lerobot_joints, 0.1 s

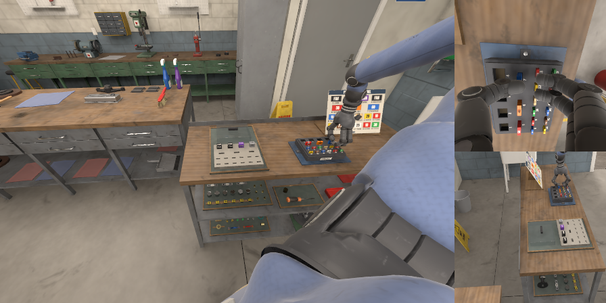R joints 8 122 -51 94 -51 30 -61, 332 -951 71, -7 4 -100, -84 54 8, 16, tips 0 -20 158, 15 18 160, -15 18 160. Torso joints 647. Base. Head -37 40. Camera 119 -61 612, 61 -46 -65, -61 -80 0
{"j1.pos": 7.7, "j2.pos": 121.8, "j3.pos": -51.3, "j4.pos": 94.0, "j5.pos": -50.8, "j6.pos": 30.4, "j7.pos": -60.8, "grip.pos": 11, "thumb_x.pos": 0.0, "thumb_y.pos": -20.3, "thumb_z.pos": 158.0, "index_x.pos": 15.2, "index_y.pos": 18.1, "index_z.pos": 159.8, "middle_x.pos": -15.2, "middle_y.pos": 18.5, "middle_z.pos": 159.9, "t1.pos": 647.0, "forward.pos": 0.0, "left.pos": 0.0, "turn_left.pos": 0.0, "pan.pos": -37.3, "tilt.pos": 40.1}

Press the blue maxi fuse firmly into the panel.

{"j1.pos": 7.6, "j2.pos": 121.1, "j3.pos": -51.4, "j4.pos": 93.9, "j5.pos": -50.5, "j6.pos": 29.8, "j7.pos": -60.6, "grip.pos": 11, "thumb_x.pos": 0.0, "thumb_y.pos": -20.6, "thumb_z.pos": 157.9, "index_x.pos": 15.2, "index_y.pos": 18.3, "index_z.pos": 159.8, "middle_x.pos": -15.2, "middle_y.pos": 18.6, "middle_z.pos": 159.8, "t1.pos": 646.9, "forward.pos": 0.1, "left.pos": 0.0, "turn_left.pos": 0.0, "pan.pos": -37.1, "tilt.pos": 40.1}
